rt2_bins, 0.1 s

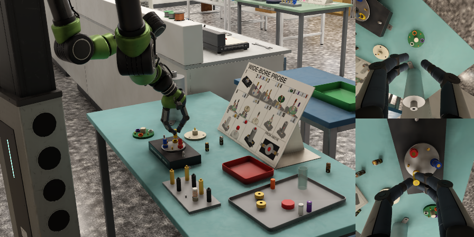R 452 96 853, 0 -1 -100, -95 31 0, 3, tips 0 -11 145, 12 9 146, -12 10 146. L 477 328 988, 0 0 -100, -26 97 0, 25, tips 0 22 146, 12 -20 147, -12 -20 147. Base. Camera -548 -1254 1511, 56 75 -34, 79 -61 -5

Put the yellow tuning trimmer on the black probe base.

0 128 128 128 128 128 128 255 128 128 128 128 128 128 128 128 128 128 128 128 128 128 128 205 128 128 128 128 128 128 128 128 128 128 128 128
